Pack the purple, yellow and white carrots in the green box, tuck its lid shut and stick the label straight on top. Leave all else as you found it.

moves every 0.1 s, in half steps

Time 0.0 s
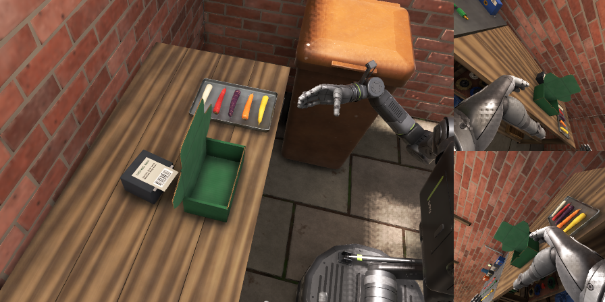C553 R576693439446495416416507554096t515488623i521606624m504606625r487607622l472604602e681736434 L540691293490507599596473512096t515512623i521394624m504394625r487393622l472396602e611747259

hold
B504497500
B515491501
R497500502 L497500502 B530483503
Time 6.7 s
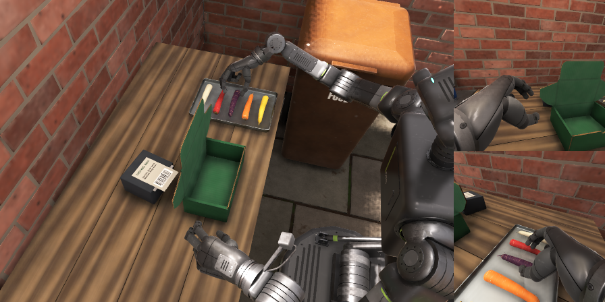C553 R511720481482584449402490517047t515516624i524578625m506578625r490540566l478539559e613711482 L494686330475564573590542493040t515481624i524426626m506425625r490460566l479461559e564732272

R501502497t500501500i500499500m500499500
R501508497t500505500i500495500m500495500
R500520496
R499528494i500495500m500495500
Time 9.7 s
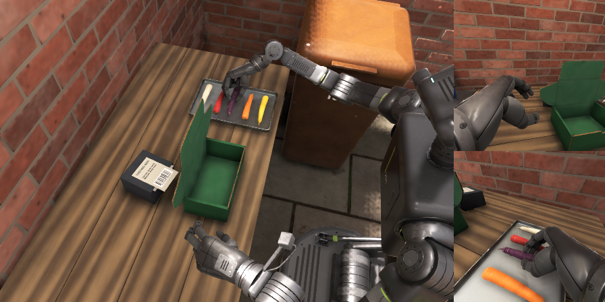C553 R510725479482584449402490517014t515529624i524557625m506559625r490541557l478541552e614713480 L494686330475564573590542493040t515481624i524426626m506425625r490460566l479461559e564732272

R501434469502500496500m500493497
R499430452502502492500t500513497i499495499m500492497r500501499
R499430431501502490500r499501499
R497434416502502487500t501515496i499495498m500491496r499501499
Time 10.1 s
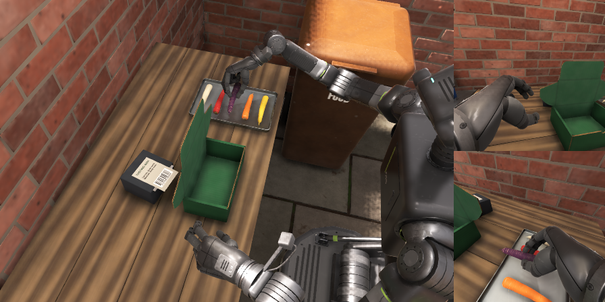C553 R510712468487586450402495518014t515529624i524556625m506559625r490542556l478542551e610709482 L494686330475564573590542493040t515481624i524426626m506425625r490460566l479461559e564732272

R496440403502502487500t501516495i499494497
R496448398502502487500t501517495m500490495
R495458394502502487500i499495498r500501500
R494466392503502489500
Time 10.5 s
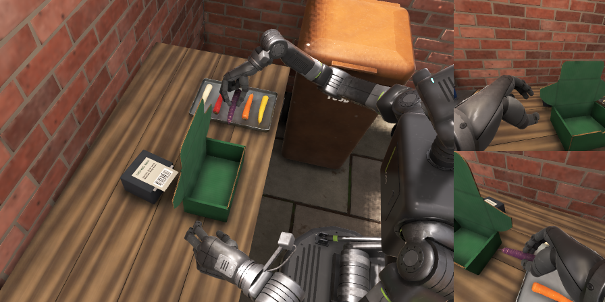C553 R509702448494588452402504520013t515529624i524556624m507559625r490543556l478542551e600705479 L494686330475564573590542493040t515481624i524426626m506425625r490460566l479461559e564732272

R494474392501502490500
R493478390501502490500
R491486389501502490500
R486494390501500490500
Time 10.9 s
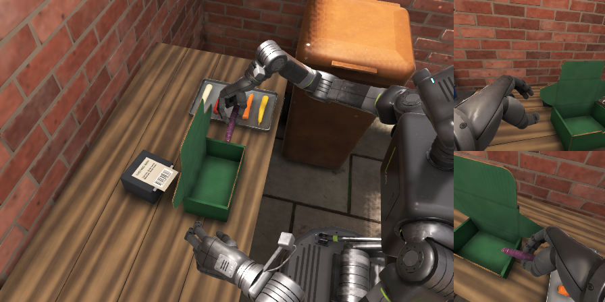C553 R507699425499588453403511521013t515529624i524556624m507559625r490543556l478542551e588704472 L494686330475564573590542493040t515481624i524426626m506425625r490460566l479461559e564732272

R483502392501500490500
R481506393502502492500
R481508393500502493500
R479510394500502493500
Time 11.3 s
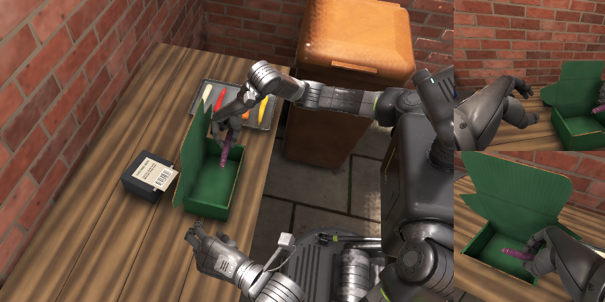C553 R503701403505588454404517522013t515529624i524556624m507559625r490543556l478542551e575703460 L494686329475564573590542493040t515481624i524426626m506425625r490460566l479461559e564732272

R481510405500502493500
R484508419501502495500
R490504441501500495500
R495502464501500497500
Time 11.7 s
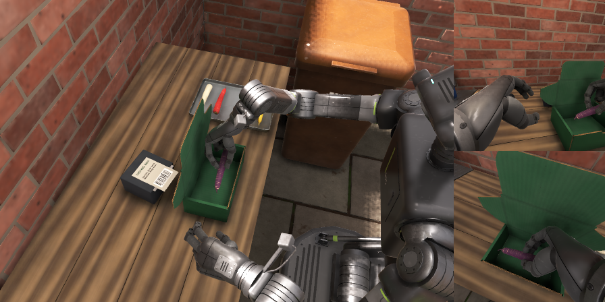C553 R500702387509589455405521523013t515529624i524556624m507559625r490543556l478542551e567701449 L494686329475564573590542493040t515481624i524426626m506425625r490460566l479461559e564732272

R500500484
hold
hold
hold
Ri499496499m499489495
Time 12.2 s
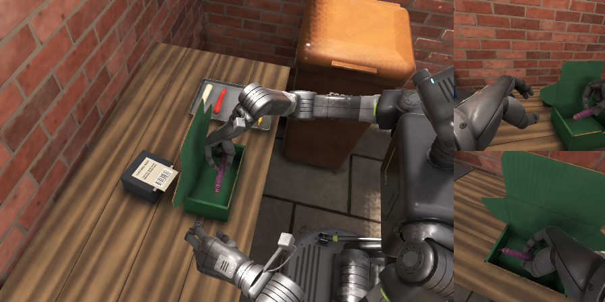C553 R500703386508589455405521523013t515529624i524556624m507559625r490543556l478542551e566701447 L494686329475564573590542493040t515481624i524426626m506425625r490460566l479461559e564732272

hold
R502496503
R501498506
hold
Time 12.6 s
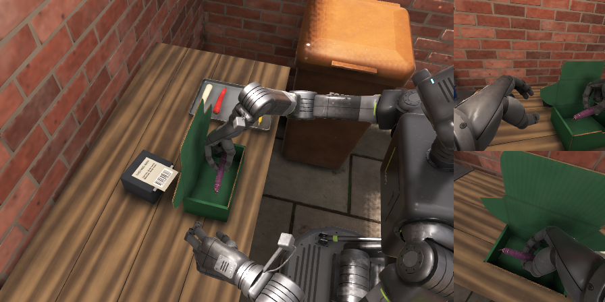C553 R500703387508589455405521523013t515529624i524556625m506559625r490543556l478542551e566701447 L494686329475564573590542493040t515481624i524426626m506425625r490460566l479461559e564732272

hold
R503496501
hold
R504500502
R505510504
R505524509
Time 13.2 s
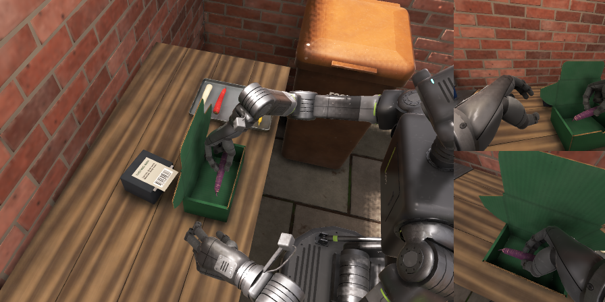C553 R500704387508589455405521523013t515529624i524556625m506559625r490543556l478542551e567702448 L494686329475564573590542493040t515481624i524426626m506425625r490460566l479461559e564732272

R507538512500502500500
R508554514
R509566511
R507568508e529534513
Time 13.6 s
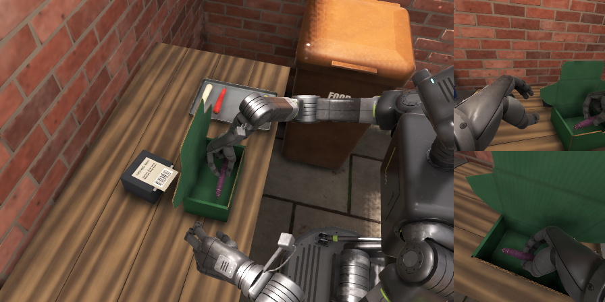C553 R501716389508589455405521524013t515529624i524556625m506559625r490543556l478542551e571708450 L494686329475564573590542493040t515481624i524426626m506425625r490460566l479461559e564732272

R505564504
R502556503t500516495i499497499m499488494
R501542502
R501528502
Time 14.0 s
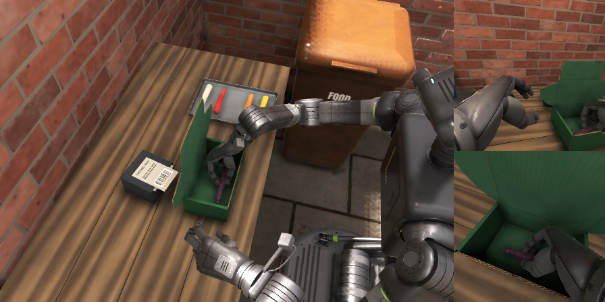C553 R501727389508589454405521524013t515529624i523556625m505559625r490543556l478542551e576714451 L494686329475564573590542493040t515481624i524426626m506425625r490460566l479461559e564732272

R503516501
hold
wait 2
R502498499t500508498i500498499m500494497
Rt500499500i500499500m500499500
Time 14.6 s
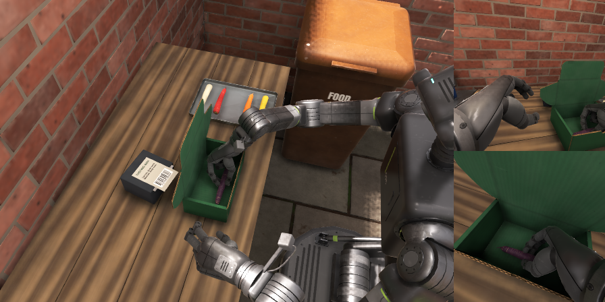C553 R501728389508589454405521524013t515529624i523556625m505559625r490543556l478542551e577715451 L494686329475564573590542493040t515481624i524426626m506425625r490460566l479461559e564732272

R502496499i500501500m500501500
R500492500t500499500i500502500m500502500
R500484500t500498500i500504500m500503500
R500476500t500495500i500510500m500508500r500499502l500499502
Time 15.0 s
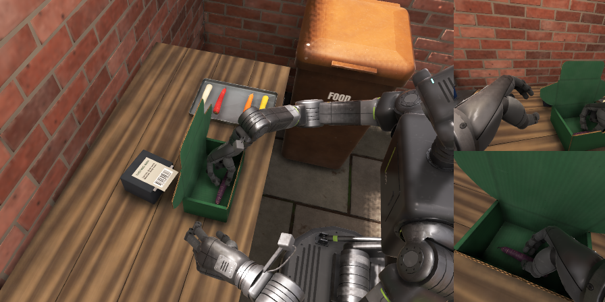C553 R501727389508589455405521524017t515528624i524558625m505561625r490543556l478542551e576714451 L494686329475564573590542493040t515481624i524426626m506425625r490460566l479461559e564732272

R499458498501500502500t500490500i500515501m500513500r500498504l500499503
R500440500500500504500t500487500i500517501m501515500r500498507l501498506
R504424514501500506500t500492500l500500504
R508418533501500509500l500500502
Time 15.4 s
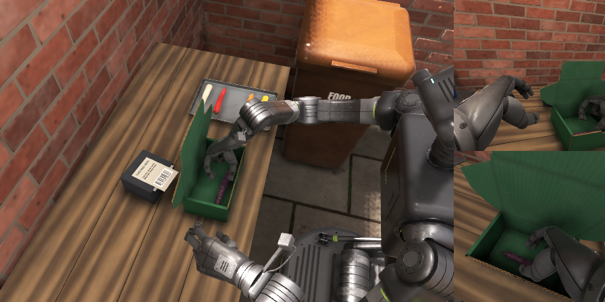C553 R501717389506589455405519524045t515516624i524575626m506576625r490541562l478540556e573710451 L494686329475564573590542493040t515481624i524426626m506425625r490460566l479461559e564732272

R514426559502500511500m500502500r500500502l500500502
R521446578502500511500i500501500r500500502
R526464599500500512500e547490568
R529482608499500510500r500500502l501500501
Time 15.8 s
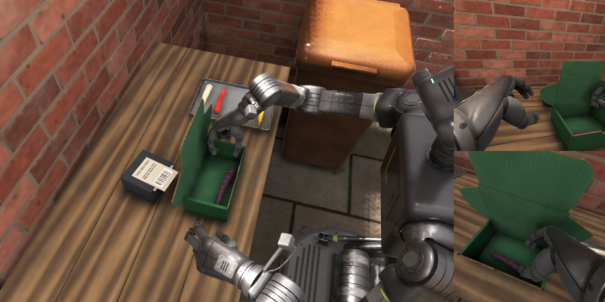C553 R503706401500590456404512525047t515515624i524577626m506578625r490541565l478540558e578706461 L494686329475564573590542493040t515481624i524426626m506425625r490460566l479461559e564732272

R534492612498500508500r500499501l501500501
R537500610498500508500
R548506604498500508500l500499501
R557512596498500508500
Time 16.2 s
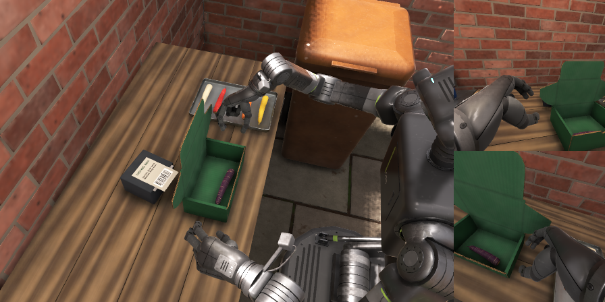C553 R511705427493589455403505525047t515515624i524578626m506578625r490540566l479539559e594708474 L494686330475564573590542493040t515481624i524426626m506425625r490460566l479461559e564732272

R567516590498502508500
R575520588498502508500
R579524586498500508500
R575526588498500508500
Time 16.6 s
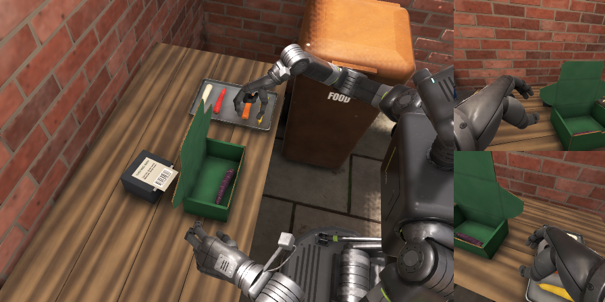C553 R525709445487588453403499526047t515515624i524578626m506578625r490540566l478539559e619708484 L494686330475564573590542493040t515481624i524426626m506425625r490460566l479461559e564732272

R563530591498500508500
R550532593498500508500
R537532587496500509500
R528530579497500511500
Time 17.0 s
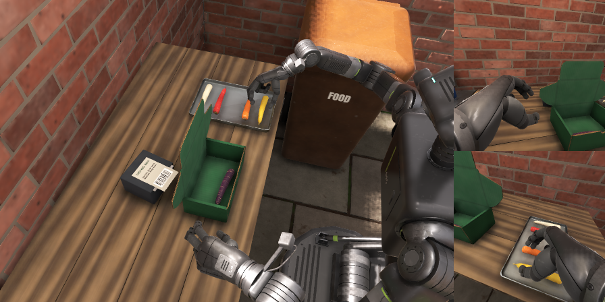C553 R536715464481586452404493526047t515515624i524578626m506578625r490540566l478539559e642704488 L494686330475564573590542493040t515481624i524426626m506425625r490460566l479461559e564732272

R519524556
R512514537500500504500
R506506518
hold
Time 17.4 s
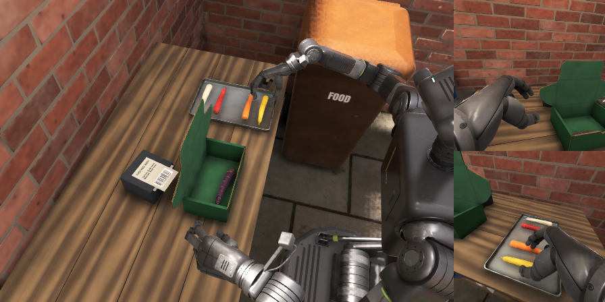C553 R538719473477584451404489526047t515515624i524578626m506578625r490540566l478539559e647706486 L494686330475564573590542493040t515481624i524426626m506425625r490460566l479461559e564732272

hold
hold
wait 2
R500498496
hold
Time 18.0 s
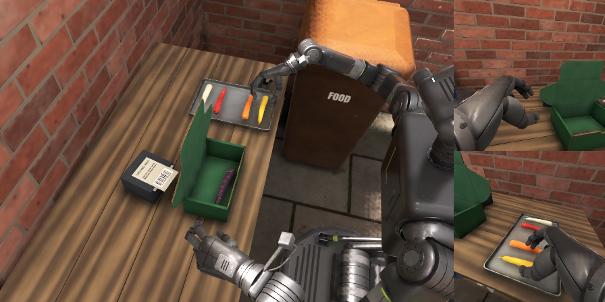C553 R538719473478584451404490526047t515515624i524578626m506578625r490540566l478539559e647706486 L494686330475564573590542493040t515481624i524426626m506425625r490460566l479461559e564732272

R500496496
hold
hold
hold
R502504499t500505500i500495500m500495500
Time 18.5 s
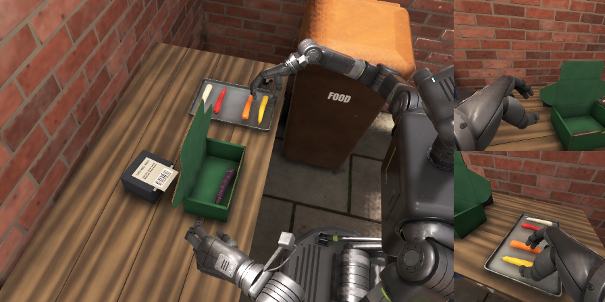C553 R538719472478584451404490526047t515515624i524578626m506578625r490540566l478539559e646706486 L494686330475564573590542493040t515481624i524426626m506425625r490460566l479461559e564732272

R502510499
R502522499t500505500i500494500m500495500
R500530500t500504500i500494500m500495500
R501534502t500504500i500494500m500495500
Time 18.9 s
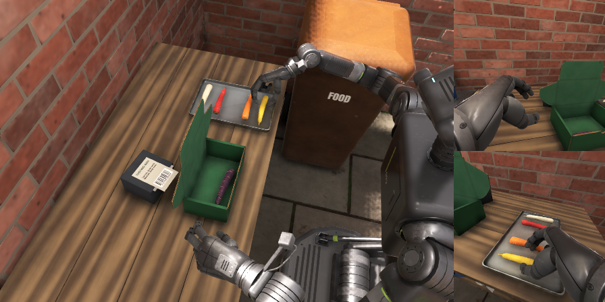C553 R538723473478584451404490526036t515521624i524571626m506572625r490540566l478539559e647708485 L494686330475564573590542493040t515481624i524426626m506425625r490460566l479461559e564732272

R501534502t500504500i500494500m500495500
R502526499t500504500i500494500m500495500
R502516499t500504500i500494500m500495500
Rt500504500i500494500m500495500
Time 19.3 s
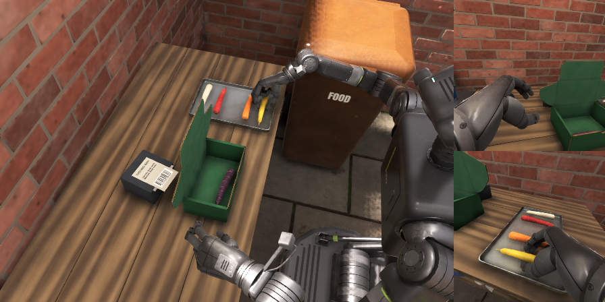C553 R538729473478584451404490526024t515525624i524563626m506565625r490540566l478539559e648711483 L494686330475564573590542493040t515481624i524426626m506425625r490460566l479461559e564732272

Rt500504500i500494500m500495500
Rt500504500i500494500m500495500
Rt500505500i500494500m500495500
Rt500501500i500497500m500499500
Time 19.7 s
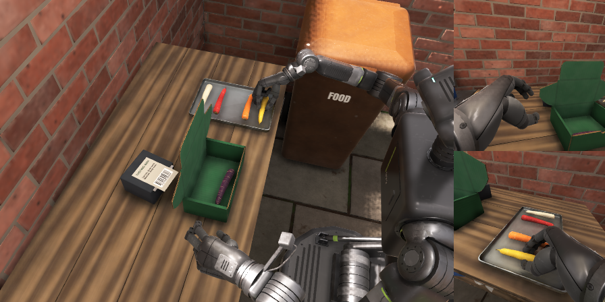C553 R538729473478584451404489526015t515528625i524557626m506560626r490540566l478539559e648711483 L494686330475564573590542493040t515481624i524426626m506425625r490460566l479461559e564732272

Rt500507498i499496498m500497498
Rt501514496i499494497m500495497r500500497l501501498
Rt502518494i498492496m500492496
Rr500500497l501501497
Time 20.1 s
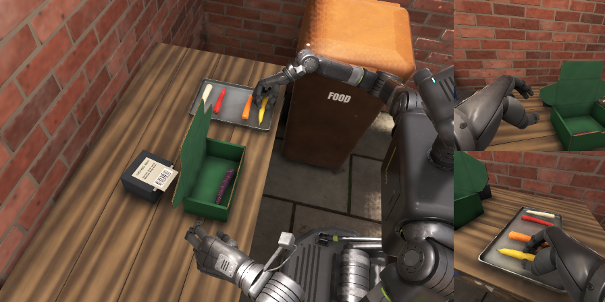C553 R538729473478584451404490526012t515531624i524555625m507560625r490540564l479540557e648711483 L494686330475564573590542493040t515481624i524426626m506425625r490460566l479461559e564732272

Rt502517495m499491497r500500497
Ri499492497m499491496l501500498
R499490498r500500497l500500498
R501480497r500500497l500500498
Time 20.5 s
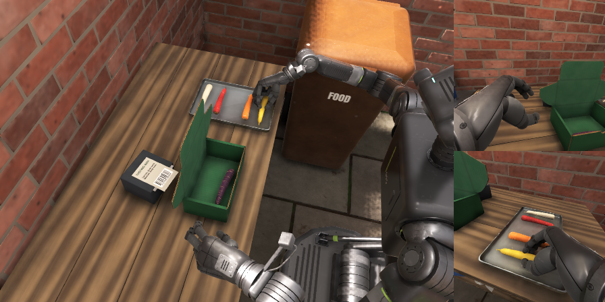C553 R538729473478584451404490526011t515531624i524554625m506560625r490540561l479540555e648711483 L494686330475564573590542493040t515481624i524426626m506425625r490460566l479461559e564732272

R499462494
R496446486t501516495i498494498r500501497l500501498
R493432469503500501500
R489428451
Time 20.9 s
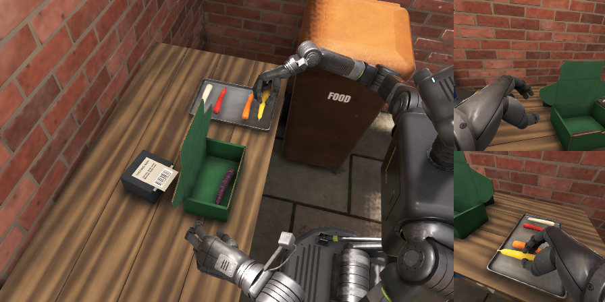C553 R537718469478585452404489526011t515531624i524554625m506560625r490541558l478541553e646707486 L494686330475564573590542493040t515481624i524426626m506425625r490460566l479461559e564732272

R482428430505500501500r500501499l500501498
R475432417505500501500
R463440410505500501500e421500505
R453450412504500502500r500501499e400518492
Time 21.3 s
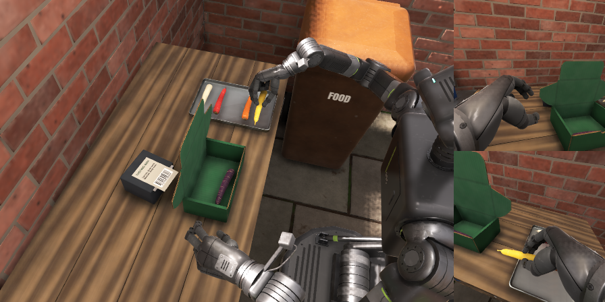C553 R531705452477586455404488525011t515531624i524554625m506560625r490541557l478542551e635703489 L494686330475564573590542493040t515481624i524426626m506425625r490460566l479461559e564732272

R439462413504500502500
R431468415504500502500
R427474415504500502500
R428478413504500502500
